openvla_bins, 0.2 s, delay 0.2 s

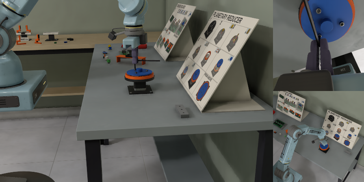R -4 -112 1194, 3 96 29, -26 29 -92, 3. Camera 349, -2 -96 -29

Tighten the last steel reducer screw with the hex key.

128 128 127 129 212 153 0
